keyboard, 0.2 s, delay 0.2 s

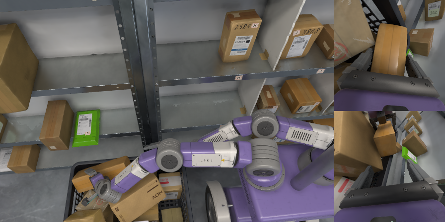R -89 1036 471, -89 46 3, -35 -71 62, 94. L -367 1102 386, -59 66 46, -33 -72 61, 91. Camera 1666, -1 81 58, 100 1 0

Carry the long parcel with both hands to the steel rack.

L> s1 x6
